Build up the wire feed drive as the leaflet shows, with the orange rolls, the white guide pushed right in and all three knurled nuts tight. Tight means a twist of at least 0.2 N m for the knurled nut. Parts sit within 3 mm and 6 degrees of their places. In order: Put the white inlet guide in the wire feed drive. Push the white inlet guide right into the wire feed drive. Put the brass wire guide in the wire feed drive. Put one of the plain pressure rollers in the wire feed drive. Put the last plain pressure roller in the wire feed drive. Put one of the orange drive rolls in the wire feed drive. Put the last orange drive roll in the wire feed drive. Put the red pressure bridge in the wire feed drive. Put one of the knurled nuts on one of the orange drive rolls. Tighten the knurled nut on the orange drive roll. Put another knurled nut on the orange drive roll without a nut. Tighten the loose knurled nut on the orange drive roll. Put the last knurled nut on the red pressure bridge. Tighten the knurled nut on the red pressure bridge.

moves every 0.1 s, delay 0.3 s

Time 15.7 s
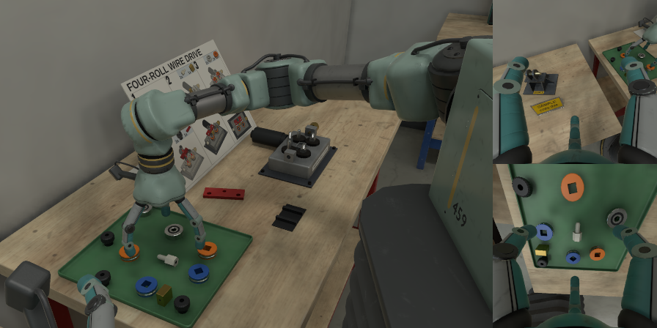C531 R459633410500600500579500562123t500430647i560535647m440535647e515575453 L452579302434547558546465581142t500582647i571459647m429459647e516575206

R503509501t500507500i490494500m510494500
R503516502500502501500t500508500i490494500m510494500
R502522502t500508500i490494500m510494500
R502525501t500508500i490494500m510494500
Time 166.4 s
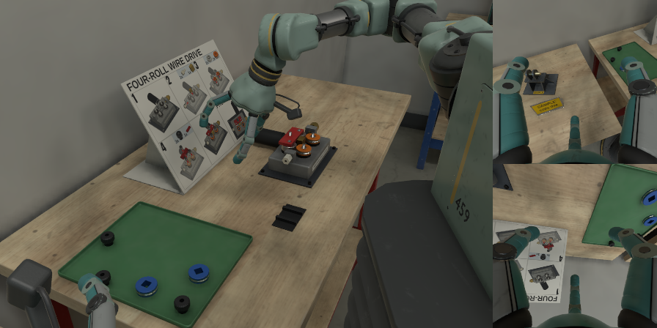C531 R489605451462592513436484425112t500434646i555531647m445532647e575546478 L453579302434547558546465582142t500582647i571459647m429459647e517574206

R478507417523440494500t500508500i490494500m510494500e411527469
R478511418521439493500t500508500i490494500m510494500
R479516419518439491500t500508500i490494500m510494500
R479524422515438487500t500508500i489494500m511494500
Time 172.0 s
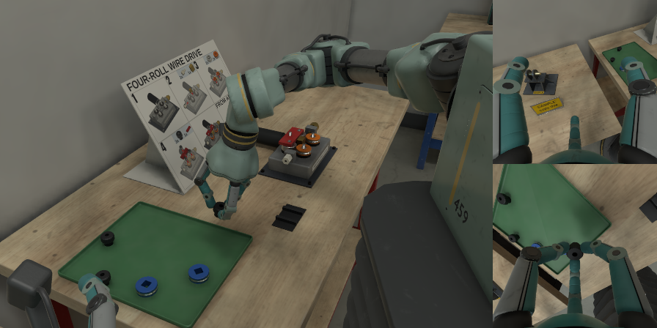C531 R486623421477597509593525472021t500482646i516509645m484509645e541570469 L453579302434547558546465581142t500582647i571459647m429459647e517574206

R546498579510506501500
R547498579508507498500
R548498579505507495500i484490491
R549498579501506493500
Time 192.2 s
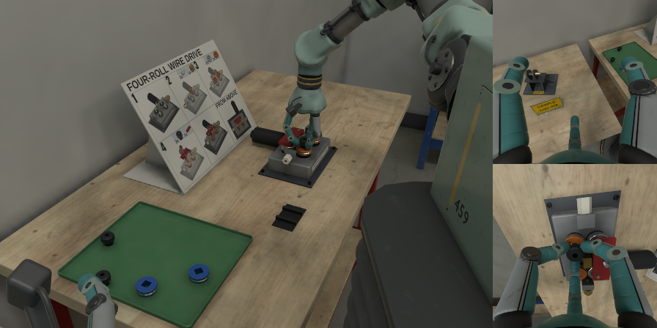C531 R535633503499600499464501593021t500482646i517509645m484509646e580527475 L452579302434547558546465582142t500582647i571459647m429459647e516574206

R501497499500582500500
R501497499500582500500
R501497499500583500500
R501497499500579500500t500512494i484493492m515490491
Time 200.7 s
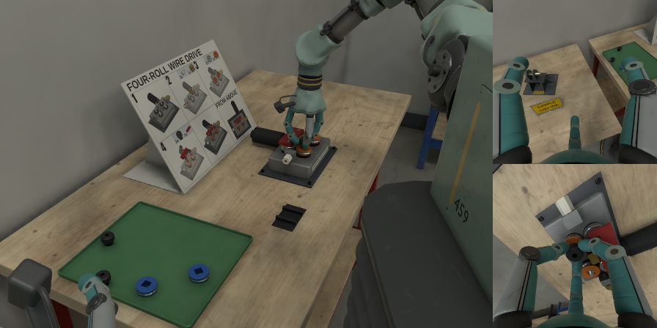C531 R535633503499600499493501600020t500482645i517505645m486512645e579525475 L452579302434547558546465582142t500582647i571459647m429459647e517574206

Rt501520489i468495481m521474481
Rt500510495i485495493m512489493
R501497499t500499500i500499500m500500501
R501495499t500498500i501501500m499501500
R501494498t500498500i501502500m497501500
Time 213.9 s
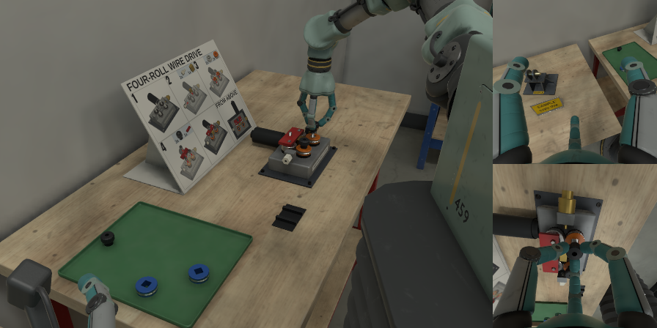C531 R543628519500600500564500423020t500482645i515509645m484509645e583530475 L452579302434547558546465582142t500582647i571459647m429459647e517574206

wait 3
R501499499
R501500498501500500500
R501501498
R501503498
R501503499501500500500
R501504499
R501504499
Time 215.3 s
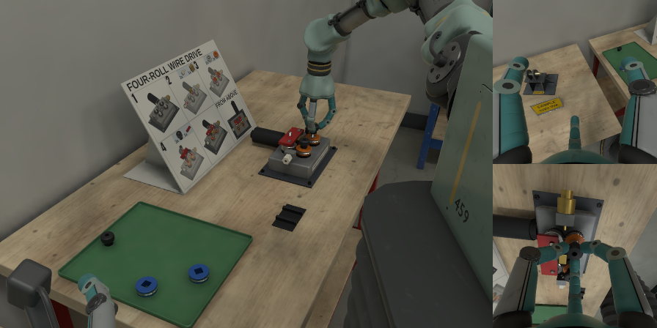C531 R543630519500600501564500423020t500482645i515509645m484509645e583531475 L452579302434547558546465582142t500582647i571459647m429459647e516574206

hold
Ri470483478
hold
hold
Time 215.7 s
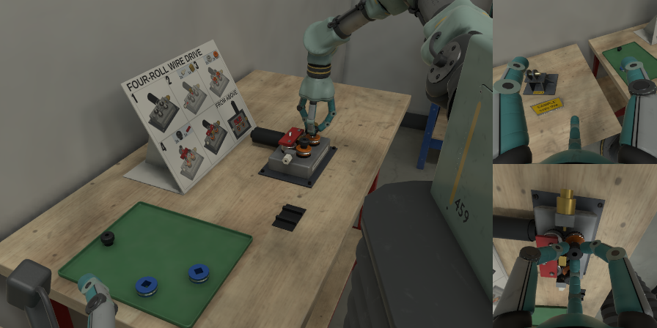C531 R543631519500600501564501423020t500482645i515509645m484509645e583532476 L452579302434547558546465581142t500582647i571459647m429459647e517574206

R501502499500524500500
R501502499500548500500
R501502499500569500500
R501502499500578500500
R501502499499581500500
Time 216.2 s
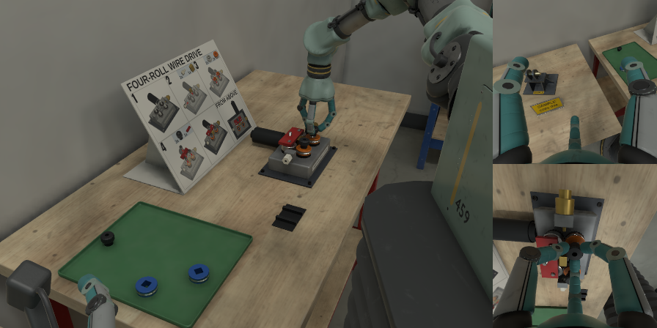C531 R543631519500600501557501418020t500482645i515509645m484509645e583532476 L453579302434547558546465582142t500582647i571459647m429459647e516574206

R501502499499583500500i470482477m529485480e484495500
R501502500499583500500
R501502500500584500500
R501502500500584500500
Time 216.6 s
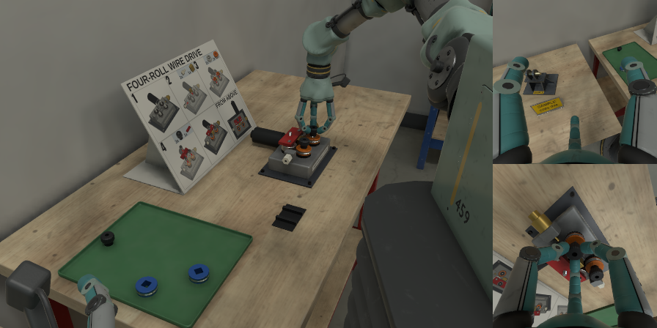C531 R543631519501600501482501402020t500482645i515509645m484509645e580530476 L452579302434547558546465582142t500582647i571459647m429459647e516574206

R501502500500583500500e481494499
R501502500500582500500e485496499
R501502500499581500500e491500500
R501502500500580500500e496501500
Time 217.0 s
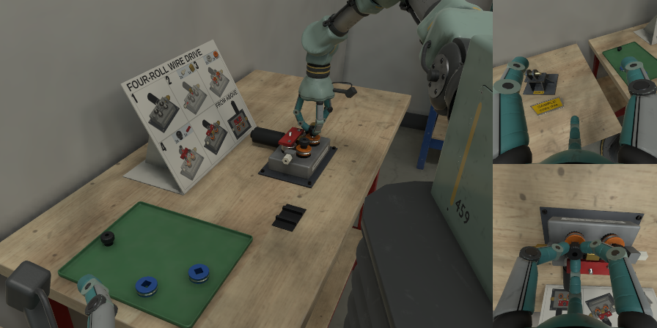C531 R543631519501600500414501450020t500482645i516508645m485510645e576528475 L452579302434547558546465581142t500582647i571459647m429459647e516574206

R501502500500580500500e498503501
R502502500500580500500i469484477m528484481
R502502500500580500500e499501500
R502502500500579501500e499500500
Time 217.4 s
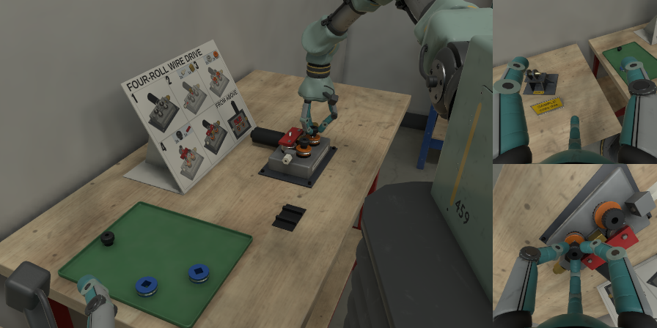C531 R543632519500600499405501530020t500482645i516508645m485510645e572526475 L452579302434547558546465581142t500582647i571459647m429459647e516574206

R502502500500579501500e500500500
R502502500500579501500e498500500
R502502499500580500500e497500500
R502502499500580500500e496500500
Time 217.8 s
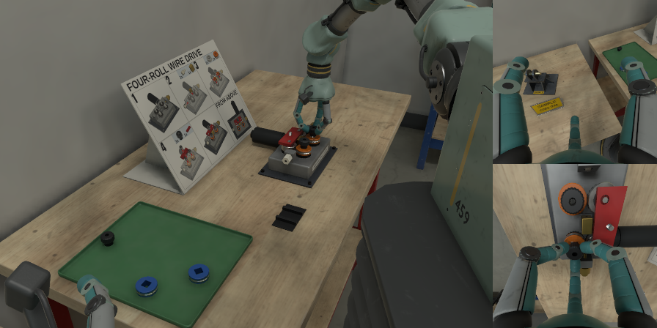C531 R543632519499600499457500590020t500482645i516509645m485509645e572526475 L452579302434547558546465581142t500582647i571459647m429459647e516574206

R502502499500580500500
R502502499500579500500e494499500
R502502499500579500500e495500500
R502502499500579500500e496500500
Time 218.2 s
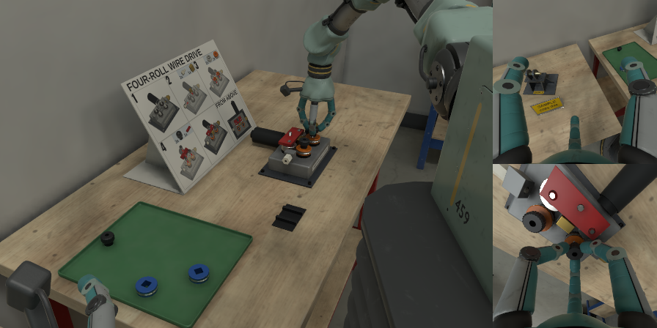C531 R543632519499600500537500593020t500482645i515509645m485509645e571525475 L452579302434547558546465581142t500582647i571459647m429459647e516574206

R502502499500579500500
R502502499500573500500t500515492i478488486m519489489
R502502499500553500500t500504499i494497498m505497498e492499499
R502502499500531500500t500499500i501500500m499500500
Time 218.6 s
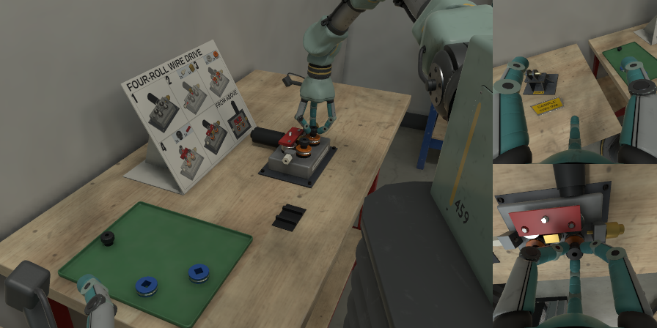C531 R543632519499600501593500536020t500482645i515509645m485509645e570524474 L452579302434547558546465581142t500582647i571459647m429459647e516574206

Rt500498500i502501500m499502500
R502502499500498500500t500497500i503502500m498502500e506505502
R502501499500474500500t500496500i505503500m496502500
R501499499500449500500t500494501i505504501m495503501
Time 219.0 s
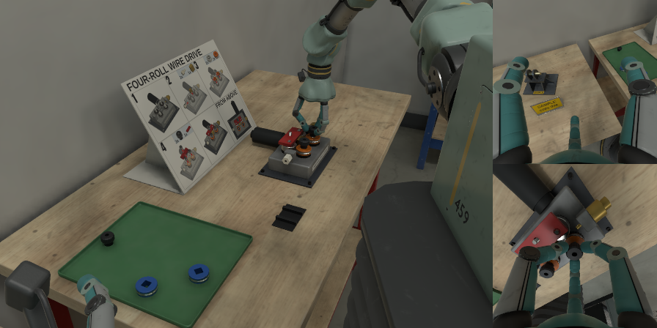C531 R543632519500600502599500483023t500480646i517509646m483510645e567523474 L452579302434547558546465581142t500582647i571459647m429459647e516574206

R501498499500431500500m495502501
R500498499500422500500i503502501
R501498499500419500500
R500498500500417500500
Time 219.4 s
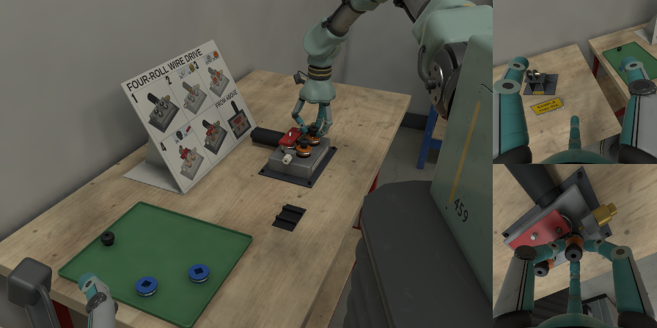C531 R544633519500600501600500510034t500475646i522512646m479512646e570524475 L452579302434547558546465582142t500582647i571459647m429459647e516574206

R500499499500417500500
R500499499500417500500m499501500
R501498499500417500500
R501498499500417500500
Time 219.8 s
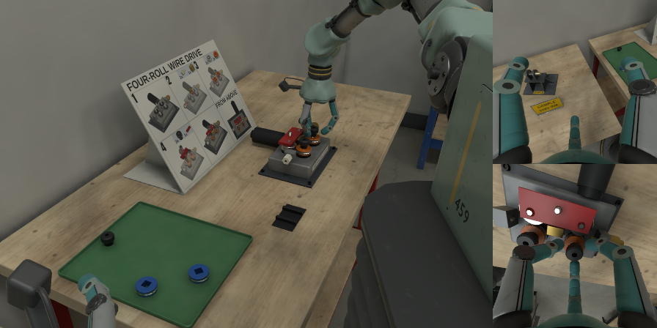C531 R543632519499600500559500581038t500473646i523514647m477513646e577528475 L453579302434547558546465581142t500582647i571459647m429459647e517574206

R501498499500417500500
R501498499500417500500
R501499499500417500500
R501499499500417500500
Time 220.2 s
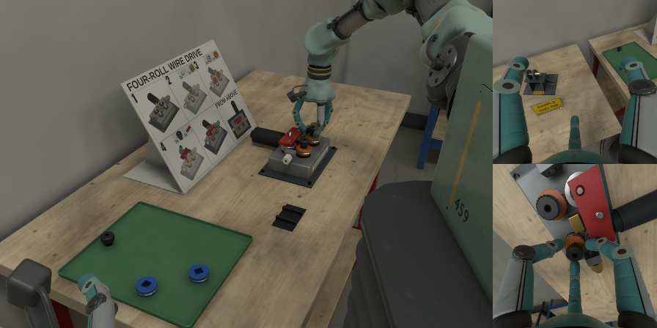C531 R543632519499600499476501597039t500473647i524514647m476514646e581531476 L452579302434547558546465581142t500582647i571459647m429459647e517574206

R501499499500417500500
R501498499500417500500
R501498499500417500500
R501498499500417500500
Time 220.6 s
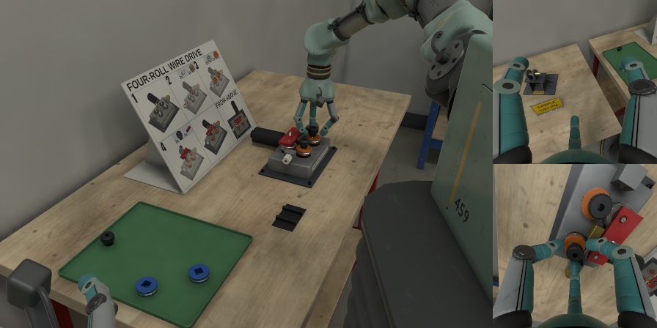C531 R543633519500600499411501545039t500473647i524514647m476514646e583534476 L452579302434547558546465582142t500582647i571459647m429459647e517574206

R501498499500417500500
R501498498500417500500
R501499498500417500500
R501499499500417500500
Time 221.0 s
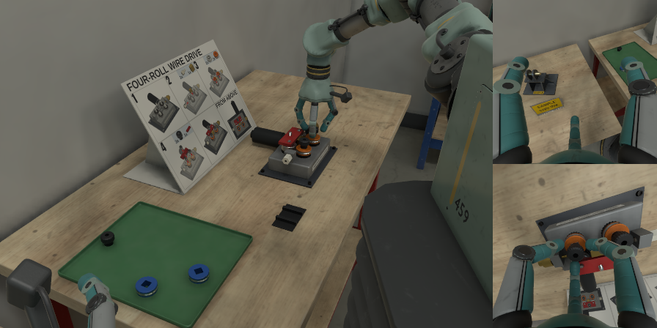C531 R543632519501600499408501461039t500473647i524514647m476514646e585536476 L452579302434547558546465582142t500582647i571459647m429459647e517574206

R501498499500417500500
R501498499500417500500
R501498499500417500500
R501498499500424500500
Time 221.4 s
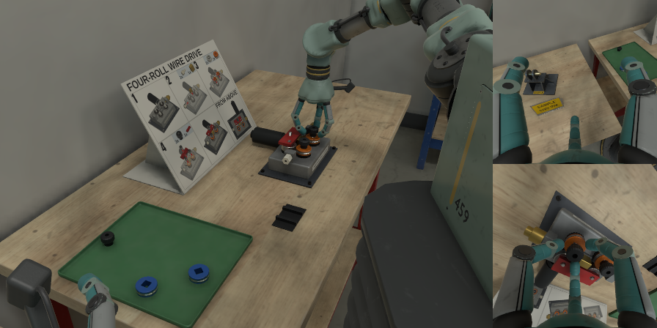C531 R543633519501600500470500405039t500473647i524514647m476514646e587538476 L452579302434547558546465582142t500582647i571459647m429459647e517574206

R501498499500445500500
hold
hold
hold
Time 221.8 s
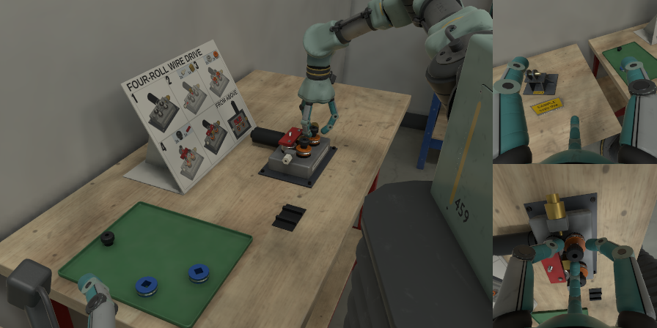C531 R543632519501600501551500414039t500473647i524514647m476514646e588539476 L452579302434547558546465582142t500582647i571459647m429459647e517574206

hold
hold
R501499499500503501500t500505500i496497500m504497500
R501499499500507501500m508495500
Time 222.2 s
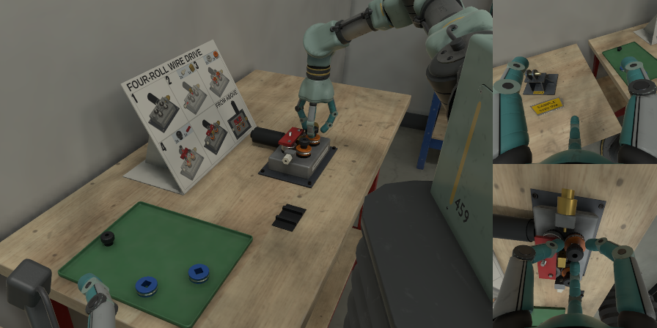C531 R543632519501600501566500425039t500473647i524514647m476514646e588540476 L452579302434547558546465582142t500582647i571459647m429459647e517574206

R501499499500510500500t500505500i495497500m504498500
R501498499500515500500t500505500i495498500m504498500
R501498499500532500500t500501500i499500500m501500500
R501498499500552500500t500507497i490495496m510494496
R501498499500569500500t500515492i480489488m521488488
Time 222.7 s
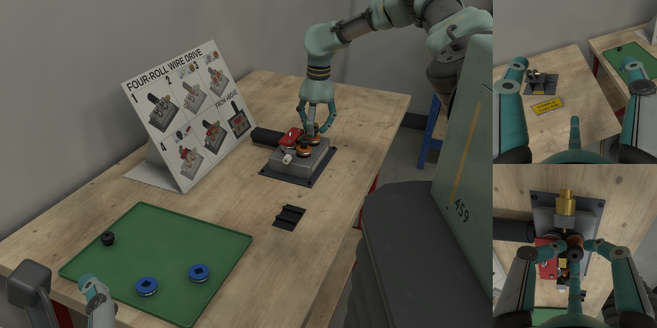C531 R543633519501600501562500422029t500477647i520511647m481511646e589540476 L452579302434547558546465582142t500582647i571459647m429459647e517574206

R501498499501577500500t500523488i472484481m529483481e495499501
R501498499501581500500t500522488i472485480m528483480
R501498499500582500500t500523487i471484479m529482478
R502498499500583500500m528482479
